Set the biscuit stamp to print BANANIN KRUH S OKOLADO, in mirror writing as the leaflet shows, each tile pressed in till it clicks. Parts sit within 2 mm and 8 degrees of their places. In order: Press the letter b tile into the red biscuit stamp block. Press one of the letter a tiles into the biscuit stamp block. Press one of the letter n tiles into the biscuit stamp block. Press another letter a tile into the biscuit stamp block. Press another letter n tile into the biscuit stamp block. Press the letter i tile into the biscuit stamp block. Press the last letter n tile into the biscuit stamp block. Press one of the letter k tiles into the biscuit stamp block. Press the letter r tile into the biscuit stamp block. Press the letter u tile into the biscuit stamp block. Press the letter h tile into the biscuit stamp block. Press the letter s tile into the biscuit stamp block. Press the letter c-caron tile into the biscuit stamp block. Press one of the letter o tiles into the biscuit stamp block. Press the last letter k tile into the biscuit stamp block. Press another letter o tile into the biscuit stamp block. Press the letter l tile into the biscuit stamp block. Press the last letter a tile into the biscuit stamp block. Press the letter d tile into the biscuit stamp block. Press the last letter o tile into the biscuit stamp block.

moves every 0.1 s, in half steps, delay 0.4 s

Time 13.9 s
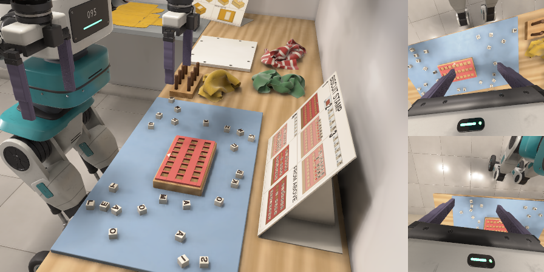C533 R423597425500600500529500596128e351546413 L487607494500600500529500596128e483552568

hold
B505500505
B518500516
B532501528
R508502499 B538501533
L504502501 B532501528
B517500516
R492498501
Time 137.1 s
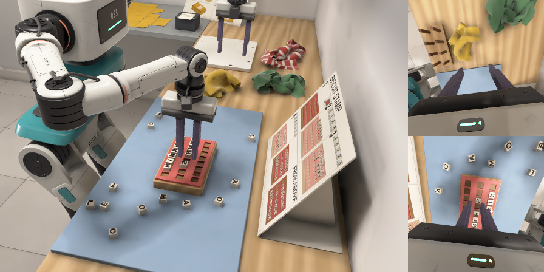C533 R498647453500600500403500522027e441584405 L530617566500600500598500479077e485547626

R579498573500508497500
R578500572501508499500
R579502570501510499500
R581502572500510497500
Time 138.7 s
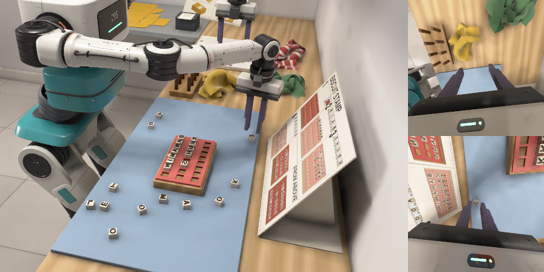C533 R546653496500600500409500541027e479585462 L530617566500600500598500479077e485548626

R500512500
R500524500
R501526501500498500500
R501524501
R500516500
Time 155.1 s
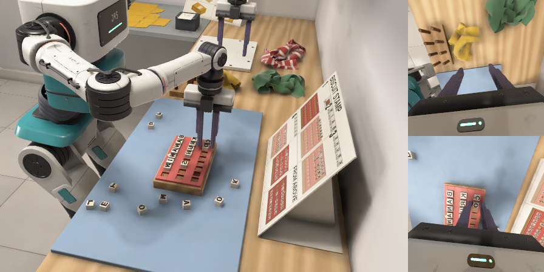C533 R509649471501600500598499480027e457584417 L530617566500600500598500479077e485548626

R543500431500506500500
R545500428500506500500
R544500429500506500500
R539500438499506499500
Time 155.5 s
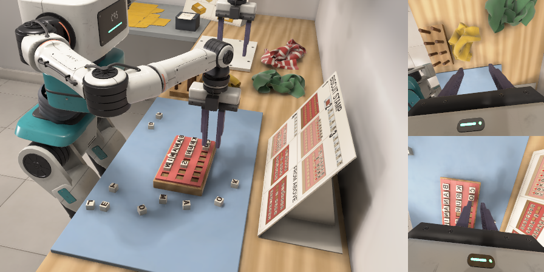C533 R514647463500600500597500477027e456583415 L530617566500600500598500479077e485548626

R533502451499506499500
R522512466
R513524479
R506528490
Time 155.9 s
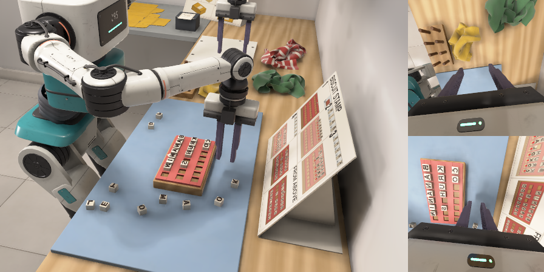C533 R524647447499600501596501472027e456583416 L530617566500600500598500479077e485548626

R503524497
R500514500
R500506500
hold
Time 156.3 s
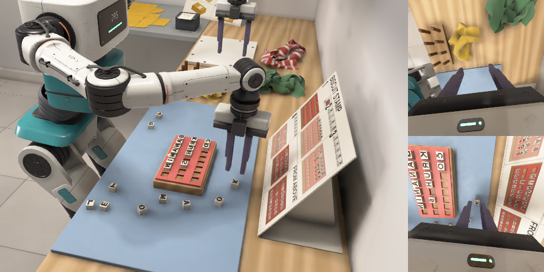C533 R528651440500600500595501470027e457585417 L530617566500600500598500479077e485548626

hold
R500512500500502500500
R501524499
R501526499500502500500
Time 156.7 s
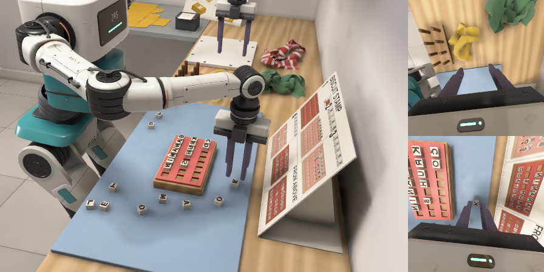C533 R528653440500600500595500470027e457586417 L530617566500600500598500479077e485548626

R500524500
R500518500
R500510500
hold
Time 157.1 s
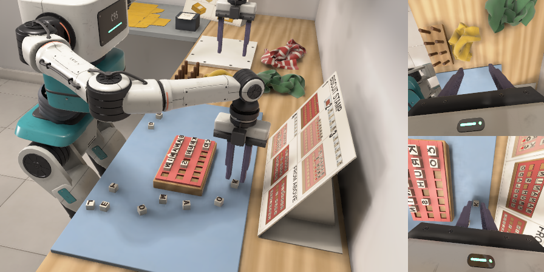C533 R529657440500600500595500469027e457588417 L530617566500600500598500479077e485548626

hold
R500500500500500500473
hold
hold
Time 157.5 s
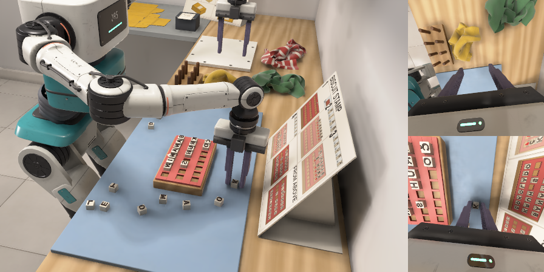C533 R529660440500600500595500469027e457589417 L530617566500600500598500479077e485548626

hold
hold
hold
hold
hold
